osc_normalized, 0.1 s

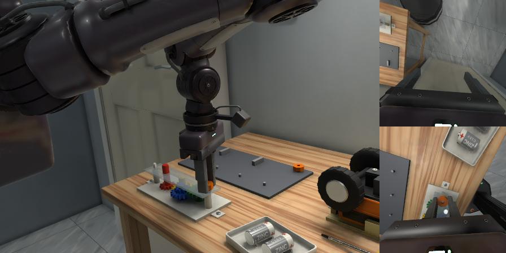R 380 -217 54, 0 0 -100, -97 -23 0, 25. L 555 306 292, 0 0 -100, 0 100 0, 110. Base. Camera -135 -656 373, 71 65 -28, 65 -75 -9

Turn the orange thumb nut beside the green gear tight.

[0.003, 0.002, 0.000, 0.000, 0.000, -0.076, 0.66, 0.000, 0.000, 0.000, 0.000, 0.000, 0.000, -1.00, 0.000, 0.000, 0.000]
